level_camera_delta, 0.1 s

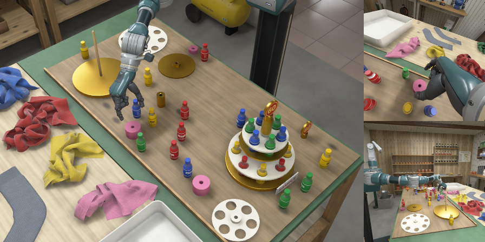R -173 1066 1024, 28 92 -29, -73 0 -68, 49, tips 15 3 125, 15 90 126, 6 44 74, -10 40 66, -22 39 59. Base. Camera 1193, 0 74 67, 100 0 0

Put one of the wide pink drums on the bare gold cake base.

R496535497498501499499t500500500i500500500m500500500l500500500 B500500500
